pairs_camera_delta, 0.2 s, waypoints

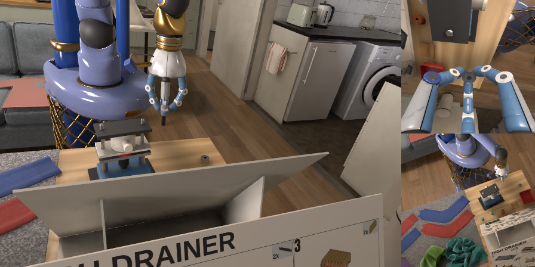R -90 -66 692, -12 85 52, -4 -52 85, 19, tips 0 -16 147, 16 9 147, -16 9 146. Base. Camera 1285, 12 -85 -52

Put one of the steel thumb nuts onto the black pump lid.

position x=-39 y=-8 z=-45 rotation rx=+1.2 ry=-8.5 rz=-5.2 grip=-15 thumb thumb_x=+0 thumb_y=+9 thumb_z=-5 index index_x=-13 index_y=-8 index_z=-7 middle middle_x=+11 middle_y=-6 middle_z=-6 | base forward=+0 left=+0 turn_left=+0.0
